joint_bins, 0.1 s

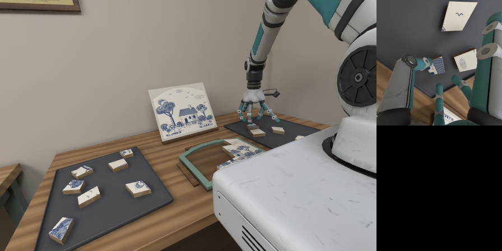R joints 29 45 85 0 51 -115, 597 -300 55, 0 0 -100, 7 100 0, 57, tips 0 -36 147, 113 -37 129, 21 30 146, -21 30 147, -112 -36 130. Torso joints 692. Base. Camera -8 317 341, 86 -38 -34, -43 -90 -9

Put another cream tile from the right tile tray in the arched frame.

129 131 125 129 129 124 91 128 128 128 128 128 128 128 128 128 128 128 128 128 128 128 128 128 128 128
